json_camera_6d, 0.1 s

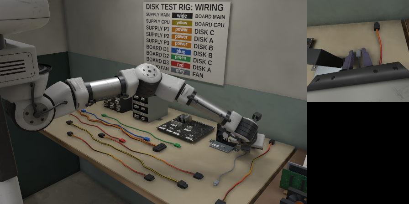R 379 171 1091, 36 36 86, 89 16 -43, 24. Base. Camera 549, 0 -94 -34
{"arm": {"position": [0.379, 0.171, 1.091], "rotation": [0.291, -0.920, 0.264, 0.887, 0.156, -0.435], "gripper": 0.024}, "base": [0.000, 0.000, 0.000]}

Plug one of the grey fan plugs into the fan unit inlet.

{"arm": {"position": [0.379, 0.176, 1.093], "rotation": [0.291, -0.918, 0.271, 0.887, 0.153, -0.436], "gripper": 0.000}, "base": [0.000, 0.000, 0.000]}
